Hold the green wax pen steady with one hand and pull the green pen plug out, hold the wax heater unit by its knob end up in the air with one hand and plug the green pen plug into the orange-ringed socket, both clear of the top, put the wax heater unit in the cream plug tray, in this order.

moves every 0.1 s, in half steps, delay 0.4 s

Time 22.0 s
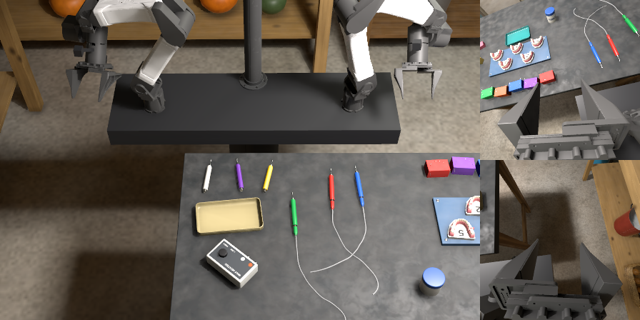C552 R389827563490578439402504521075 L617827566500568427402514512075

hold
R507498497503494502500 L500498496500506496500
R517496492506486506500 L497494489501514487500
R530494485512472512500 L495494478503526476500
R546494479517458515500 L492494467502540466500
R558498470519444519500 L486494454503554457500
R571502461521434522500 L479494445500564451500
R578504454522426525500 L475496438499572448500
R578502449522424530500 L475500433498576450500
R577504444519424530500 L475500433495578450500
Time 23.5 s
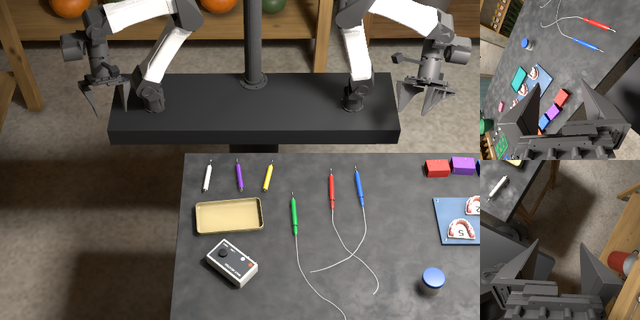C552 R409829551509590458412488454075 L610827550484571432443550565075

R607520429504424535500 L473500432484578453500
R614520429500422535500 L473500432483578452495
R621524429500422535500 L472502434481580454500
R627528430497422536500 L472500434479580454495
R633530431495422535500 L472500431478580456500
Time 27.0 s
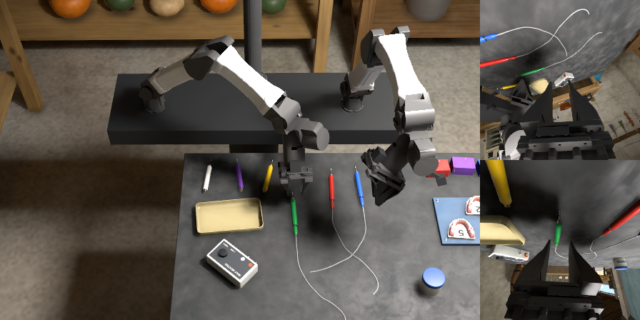C552 R528866510503583445600499503028 L576829481445579472507472404029

R495534501
hold
hold
hold
R495520501503500502472
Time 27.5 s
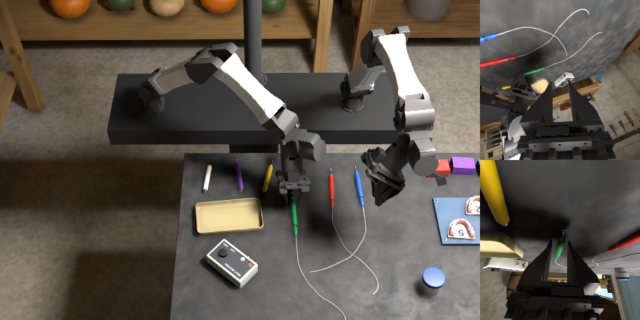C552 R527874510503585447600499505028 L576829481445579472507472404029

hold
hold
hold
R504498500502498497500 L488502500500504500500
R509458496500498496500 L481502505498508499500
R504422493499488495500 L466502510498512499500
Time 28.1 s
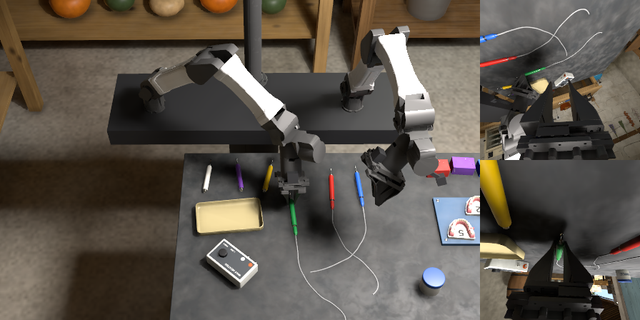C552 R526875510502585447600501504013 L576829481445579472507472404029

R492390486499472495500 L448506515499516497500
R485378475496452491500 L433504518499518497500
R481388462493436489500 L424498517497520498500
R475412461493428489500 L421494518497520498500
R472436464494424491500 L423494519497520498500
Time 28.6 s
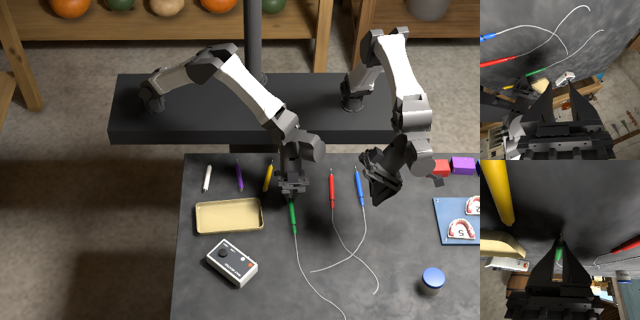C552 R525873510501586448600502506013 L573829481444579474504471404029

R470446468494424494500 L425504520499520497500
R472444469493424496500 L426516521504520498500
R470446468494424494500 L425516520502520497500
R467454470496424495500 L423510514499520497500
R469454470495430492500 L428508510499518497500
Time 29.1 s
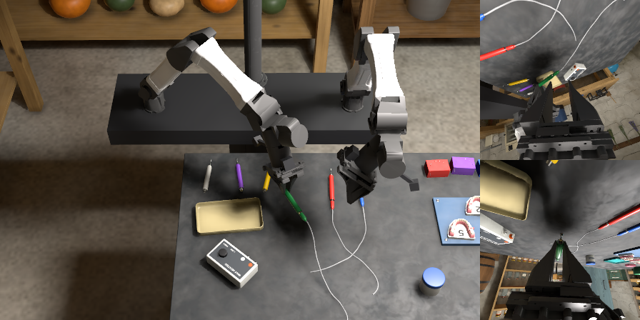C552 R521854504528584453588498548013 L558831485441579482491472404029

R478454468494440491500 L438508509501516498500
R485462475495454492500 L452510506501512498500
R490480482498466496500 L466508502501508498500
R492496490501480498500 L478504501
L488502497499502497500
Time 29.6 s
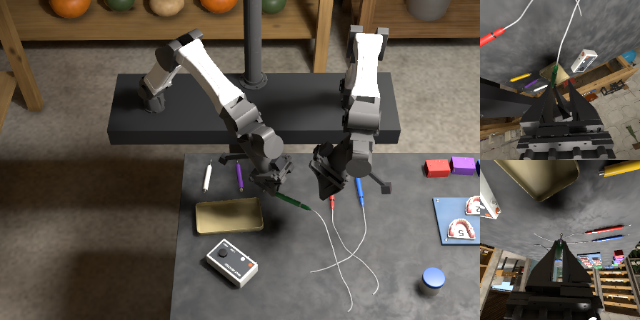C552 R514848499549584476548497587013 L542832488440579491477472407029

hold
hold
L498504496
L495508501501498498500
L488514509501494494500
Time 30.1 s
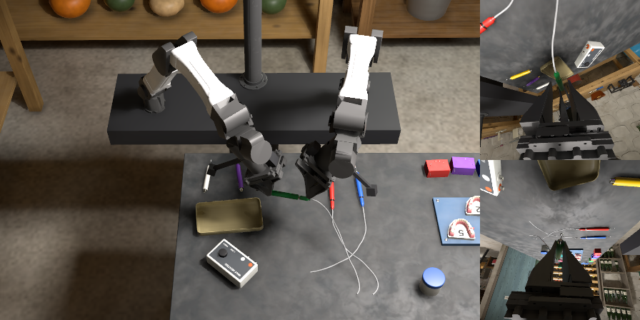C552 R511842496556581486527498596013 L535833490440580495471473408029

L483528513502492492497
L483542513505494491500
L487540506503496495500
L492526498
L495520497
hold
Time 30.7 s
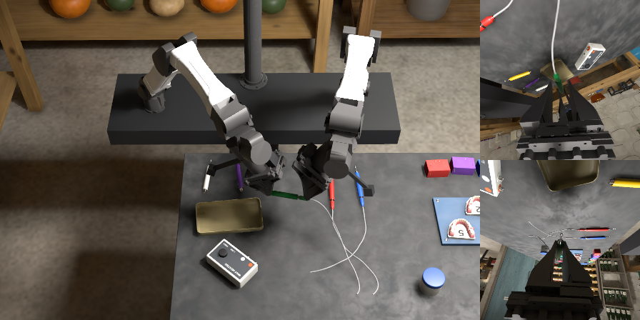C552 R511842496556582486527498596013 L534835491442581495473474407026

hold
hold
L498514503504500498474
hold
hold
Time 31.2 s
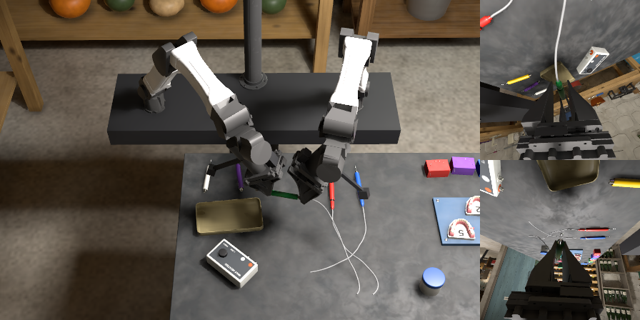C552 R511842496556582486527498596013 L532840491443582494474475407026

hold
R487510502504500505500 L514514497501496494500
R459522513512504514500 L539516486497492486500
R432536527519510526500 L561518476495488478500
R409546538528512536500 L584520469493482470500
R383552550534516544500 L610520462491476462500
R358556561539518554500 L636520454489472453500
R332562576548522564500 L661520448487466445500
R305564589556524574500 L685520442485460437500
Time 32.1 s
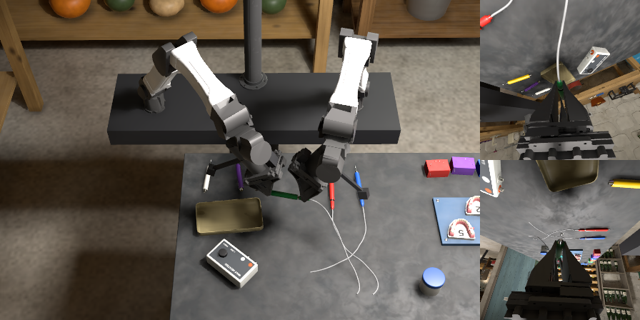C552 R510843496554583486528498596013 L534840490444583493475475407010

R293564597558524578500 L695518441484458434500
R296562596558524578500 L694518443
R355542573
hold
L507504497498500487500
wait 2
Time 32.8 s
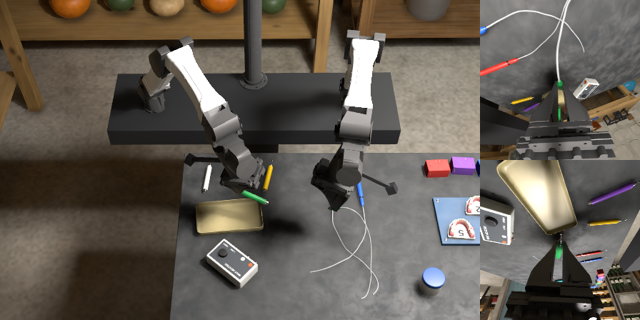C552 R488850504530596500540488591013 L556842483467592480485474404010

hold
hold
hold
R512502507497508501500 L499504497504490505500
R531502507491520499500 L500504496509478512500
R556506508483536497500 L496506488511462521500
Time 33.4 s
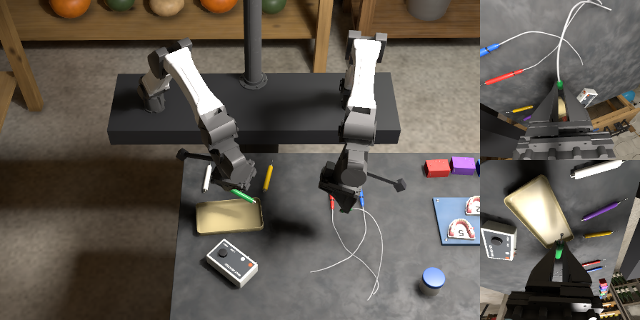C552 R484851507524597505541485590013 L559842483473594479485474405010

R574506505478550494500 L495508478511450528500
R586506505475558492500 L496508476513442532500
R590510503475562492500 L494508475515438533500
R588520505475564494500 L493508477518438532500
R586528508477564495500 L491508476517438534500
R588526505477562495500 L494508475517438534500
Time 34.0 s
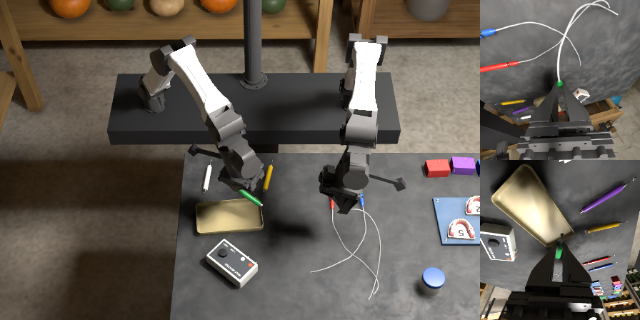C552 R491854509524597495556490582013 L558843482468592478505479402010

R592528502476564493500 L494508475517438534500
R591532501478564494500 L495510481517446529500
R588536502476562493500 L496514488516454524500
R574550501480552495500 L496512491511466516500
R557566502483538497500 L497512493509478512500
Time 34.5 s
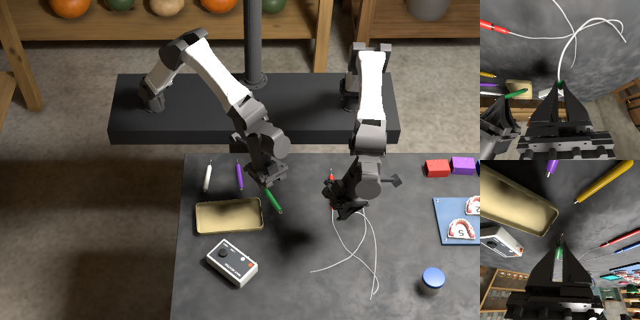C552 R510857509520592467587499549013 L557844478458587473551498414010

R533574504489522498500 L498516499506488509500
R514572504496510500500 L502516501
R503558502499504502500
R499546502
L502512501503498502500
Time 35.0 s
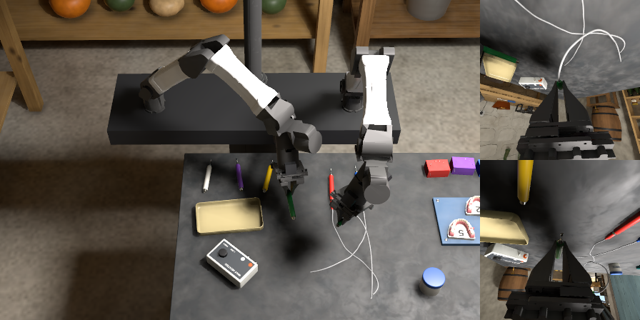C552 R525866511505586449600500510013 L556845476454582467574514434010

hold
hold
R495520501499502502521
hold
hold
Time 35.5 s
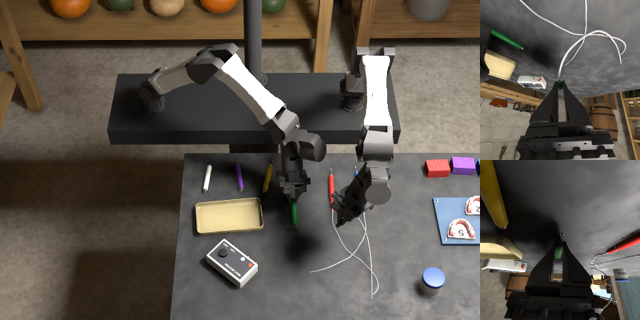C552 R528875511503585448600500506013 L555845476454582466575516436010

hold
R488514504
R491480504501502503500
R491442499499500502500
R468412483501492503500
R451390461498480499513
R428400430494466491500
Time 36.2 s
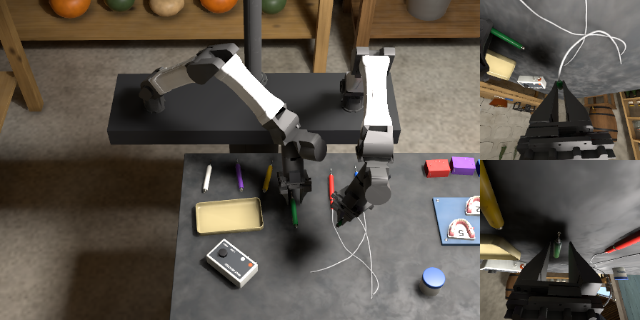C552 R528875510504584447600498506034 L556845476454582466575516436010

R407426410490454489515
R392458404491448492500
R387476405490444496514
R385480409490444496500
R385478409490444496500
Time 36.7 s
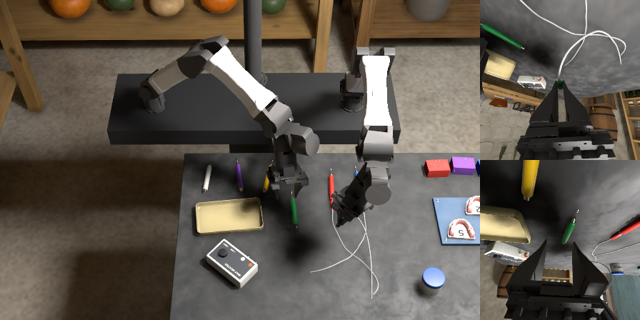C552 R521863506508585448599500516047 L556845476454582466575516436010

R387478405491446495500
R391482406491448495500
R413492409493456493500
R439512423493466496500
R464534452498480499500
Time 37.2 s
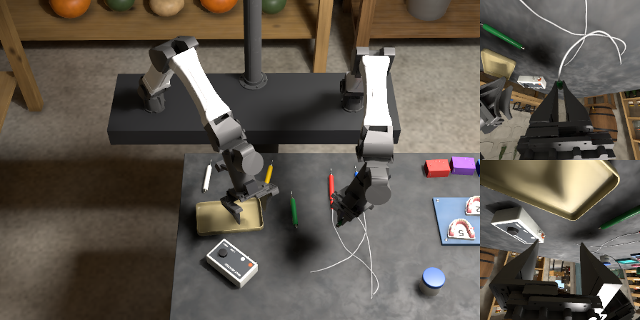C552 R497858485531582452585499552075 L556845476454582466575516436010

R486542480503488499500
R499534495
R500520496
hold
hold
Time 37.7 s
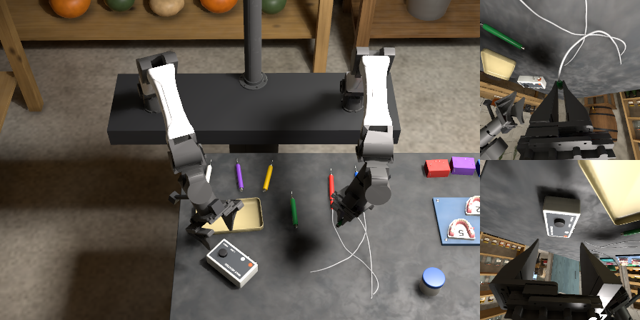C552 R480857469546578458566501575075 L556845476454582466575516436010

R508518498502498501500
R512532500504498505500
R510540499506498506500
R511536497
R510524499503496502500
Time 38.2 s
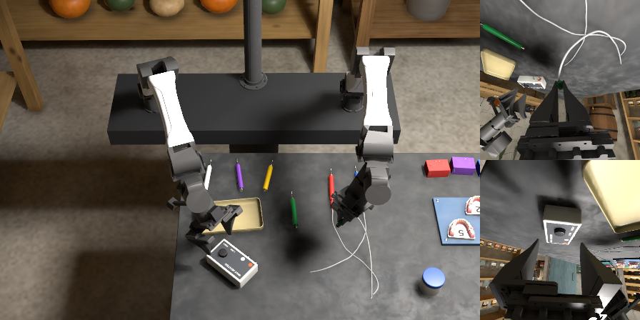C552 R479861469547579461565499576075 L556845476454582466575516436010

hold
R505510499502498501500
hold
hold
R506516501
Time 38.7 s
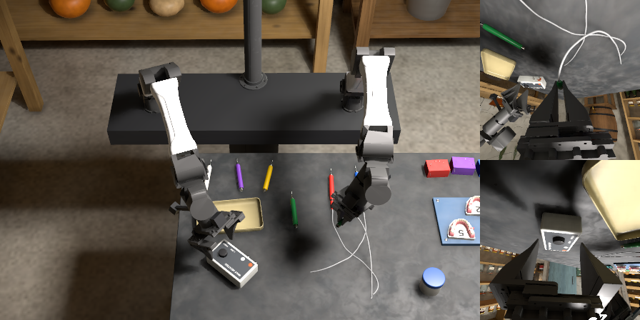C552 R481866469546581464564498576075 L556845476454582466575516436010

R506526501502500501500
R504542505
R501552505502500501500
R499552509
R499546509
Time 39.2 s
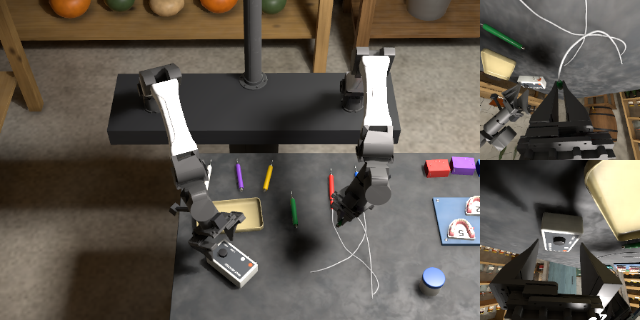C552 R481867468546581464564498577075 L556845476454582466575516436010

hold
hold
hold
R500520504503500502460
R500520504503500502460
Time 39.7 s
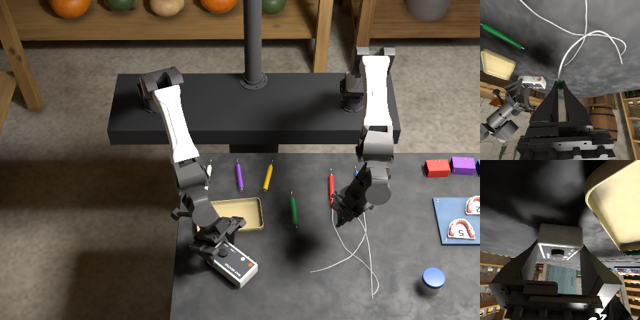C552 R481873468546581464564498577075 L556845476454582466575516436010

R501518505502500501460
R501516505502500501490
R501510503502500501490 L498510503
R506470490495500497490 L476506513501508503500
R513426480487500494500 L448504527499518502500
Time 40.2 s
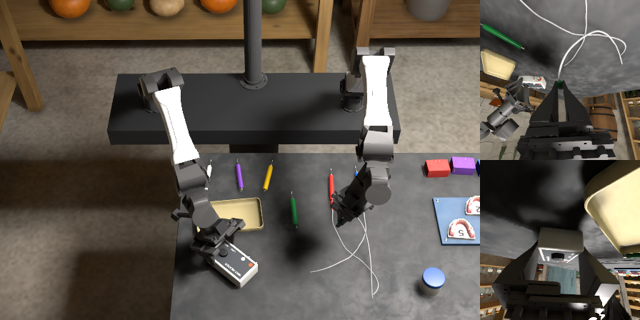C552 R481874469545581464564498577070 L556845476454582466575516436010

R518392483485502493500 L409502545499532502500
R521368489484506492500 L376500558498540503500
R532364505481514493500 L368500544500538504500
R544376524481522493500 L379506522500528504500
R550402549483530494500 L404510495
R550430561487532494500 L424516479499508502500
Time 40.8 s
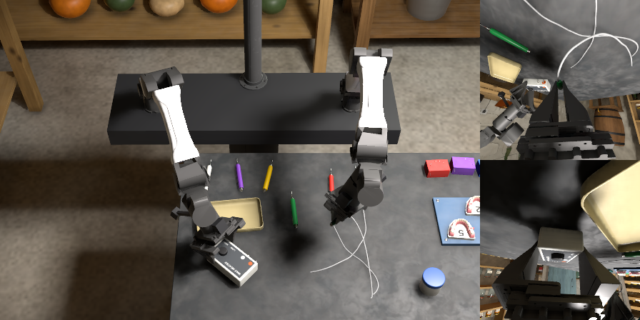C552 R481871469545582465565497576070 L549848479451583472570517430010

R542452558489532495500 L443520479
R535460547491528495500 L461518483
R529460529490520494500 L476512490501500498500
R526456511488514493500
R521456496
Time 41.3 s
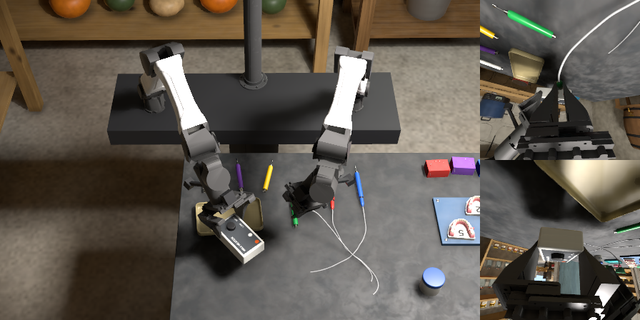C552 R487855479538580454576501565070 L526849484445581481555518419010

R516458489
hold
hold
R512464484 L487504502498502503500
L478506505495504509500
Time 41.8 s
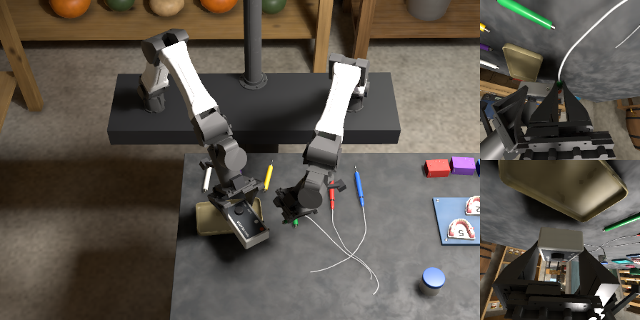C552 R491854488531581450585501553070 L521850482445581481555518418010

L469518505495506511500
L466526505498504511500
L465508495496504510500
L467496485495502509500
L475498487
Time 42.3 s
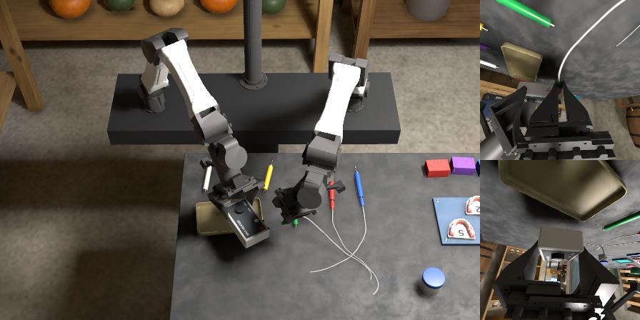C552 R491854488531581450585501553070 L520851481444580480554518418010

L480502490
hold
L488504497
hold
hold
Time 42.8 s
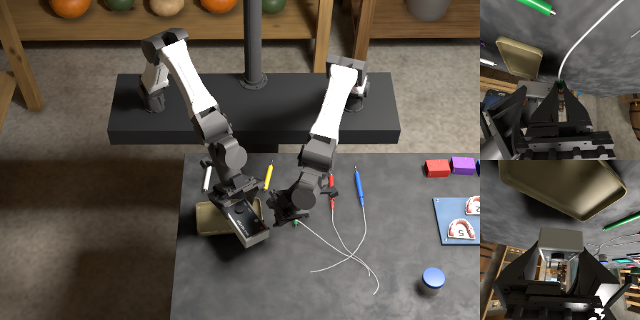C552 R491854488531581450585501553070 L515852481439577479551518416010

hold
L490506501
L488508500501500498500
L487508499
L486506496
L487504494
L486502492
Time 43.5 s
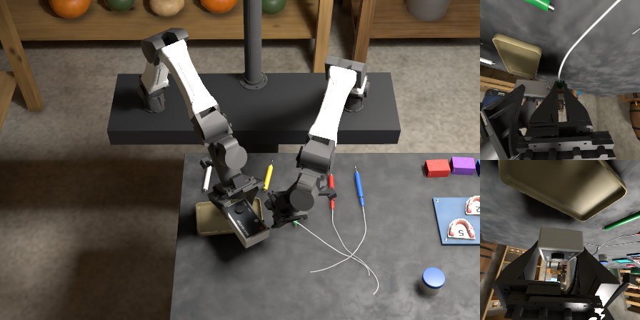C552 R491854488531581450585501553070 L514852480439576479551518416010

hold
L487504494
hold
L490504496
R519464488 L488502497499502502500
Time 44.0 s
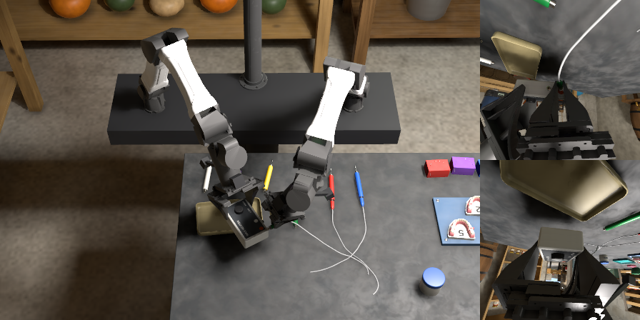C552 R491854488530581450585501553070 L512853480439577479552518416010

R538464500492492486500 L474494493494504506500
R561464516495480481500 L456480485487508513500
R599464549503464472500 L425454469474514524500
R646462591513444459500 L386416452458522538500
R706454666529412441500 L330352434432536557500
R757444732544382424500 L278290418408548578500
R765442746548376421500 L270278416404552580500
R751444730544384424500 L284288420409550576500
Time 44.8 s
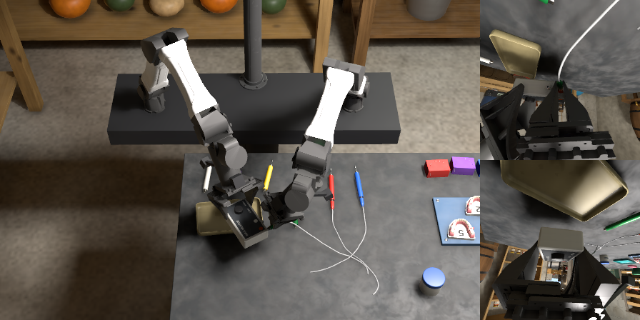C552 R492854489531581450584501554070 L511852479439576479551518416010

R701454665529414441500 L336348430431536556500
R640464590512446461500 L393416444456522534500
R573466530499476478500 L448466470479510515500
R511464481488502493500 L493506496498500499500
R477460460483514497500 L517522510510496492500
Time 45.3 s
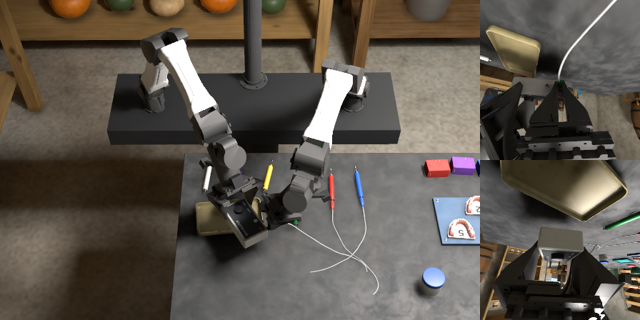C552 R493854490534581452583498556070 L509851478437575479550518415010

R462458451482520498500 L528530519514494488500
R482460464485510493500 L514520511509498494500
R511462481488500488500 L496508502502500501500
R517462484489498487500 L493506500500500500500
L494506499500500500500
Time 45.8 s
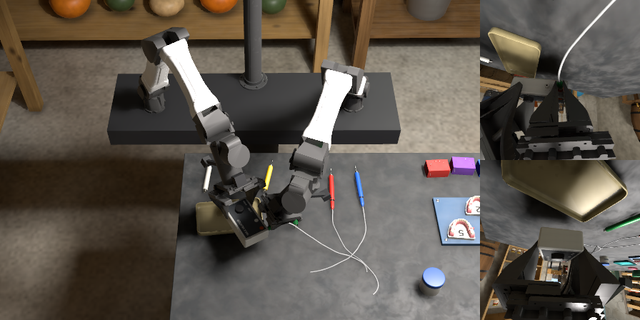C552 R491854489528581449585504552070 L511852479440578480552518416010

hold
hold
L493506500500500500517
hold
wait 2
L501492503
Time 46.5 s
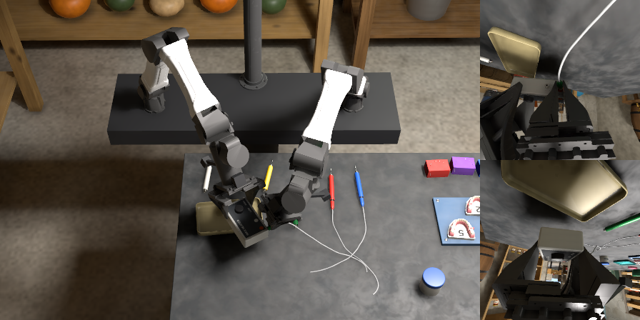C552 R491854488528581449585503552070 L510852479440577480552518416012

L514462508499500502500
R509462482487494490500 L535430507496498502500
R502460482487488490500 L564400499495492504500
R492460486486474492500 L597394487493484503500
R485460493489460491500 L620406472495476501500
R484460500489448491500 L630422467495472501500
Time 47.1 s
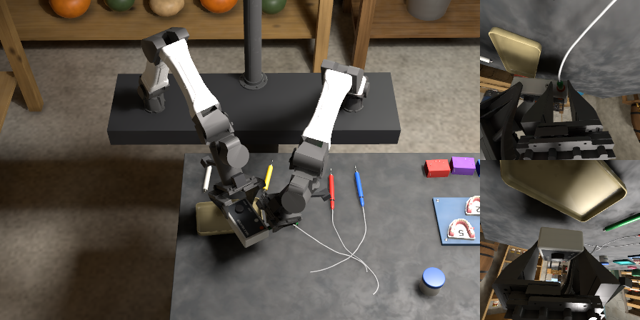C552 R491854488529581449585503553070 L512851479440578480552519417027

R484460504492442490500 L631432465496470502500
R484462507492440490500 L623444467499474502500
R484466507493440489500 L608456472499478502500
R485466505493440489500 L585470477501482503500
R484462504493442489500 L560486483502486501500
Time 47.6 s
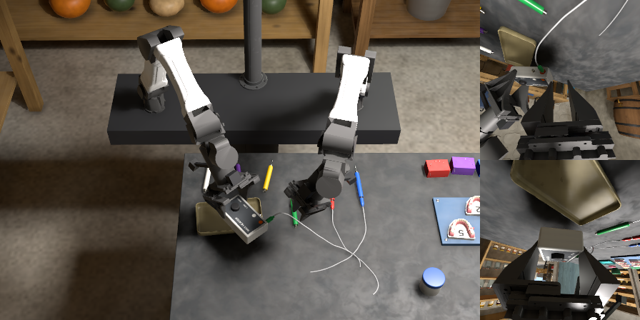C552 R488853490540581457572501569070 L531837476443577472562518423027

R486462501491442488500 L538498488
R485470502494442487500
R484486507497442489500 L508508498
R483500513500442488500
R487518513500450488500
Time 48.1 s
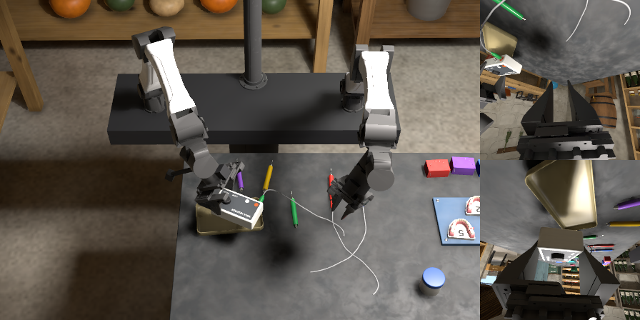C552 R482852495556581481536497593070 L552828470448577462574517434027

R492538509502466489500
R501546503501482491500
R506538494498492492500
R509524494
hold
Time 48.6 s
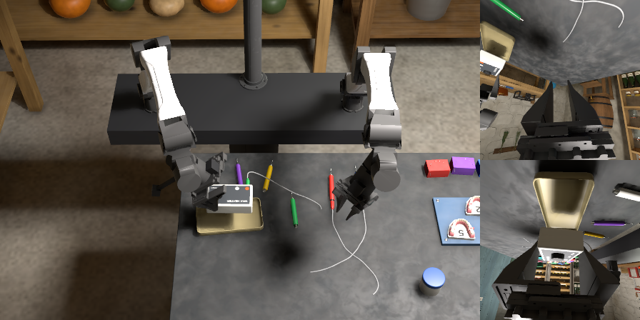C552 R476853500561579508493495600070 L554828470449577462575518436027

R509504496498500492500
hold
hold
hold
hold
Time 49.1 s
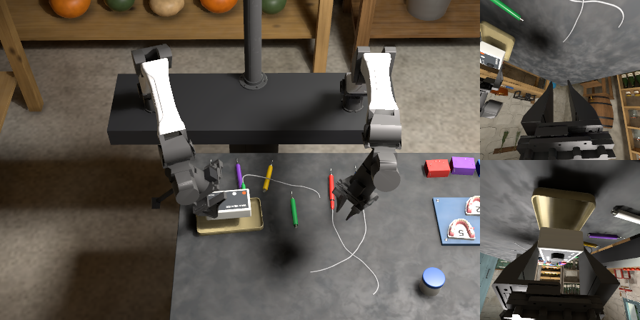C552 R475860499561578511488496599070 L554828470449577462575518436027

R508494491
R507498485496498491500
R503508483
R502520482498496492500
R502530489500496493500
R505536496501498494500
